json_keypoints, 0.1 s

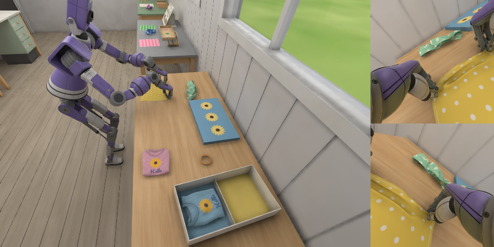R 606 -102 16, 4 0 -100, 100 5 4, 0, tips 15 39 125, 20 53 126, 5 48 126, -13 47 122. L 587 98 17, 5 -11 -99, -99 9 -6, 0, tips 15 -37 125, 23 -49 125, 5 -48 125, -12 -47 122. Base. Camera 507 -1253 841, 15 70 -70, 98 -18 4
{"right": {"points": [601.5, -101.5, 136.1, 596.1, -102.2, 15.8, 616.1, -101.3, 16.6], "thumb": [14.7, 39.2, 125.1], "index": [20.4, 52.6, 126.2], "middle": [4.8, 48.2, 126.1], "ring": [-12.8, 47.2, 121.7]}, "left": {"points": [581.2, 110.6, 136.2, 576.7, 98.6, 16.5, 596.6, 96.7, 17.6], "thumb": [15.2, -37.0, 125.2], "index": [22.9, -48.7, 125.2], "middle": [4.7, -48.2, 125.4], "ring": [-12.3, -47.2, 121.9]}, "base": [0.0, 0.0, 0.000]}

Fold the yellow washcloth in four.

{"right": {"points": [601.8, -102.0, 132.2, 595.7, -102.8, 12.0, 615.7, -101.9, 12.6], "thumb": [18.8, 73.2, 108.5], "index": [19.3, 32.5, 117.0], "middle": [5.0, 37.1, 119.7], "ring": [-12.7, 47.7, 121.6]}, "left": {"points": [581.3, 111.0, 132.7, 576.3, 99.2, 13.0, 596.1, 97.3, 14.0], "thumb": [19.4, -71.5, 109.2], "index": [18.3, -29.8, 116.1], "middle": [5.0, -39.4, 120.7], "ring": [-12.3, -47.4, 121.8]}, "base": [0.0, 0.2, 0.000]}
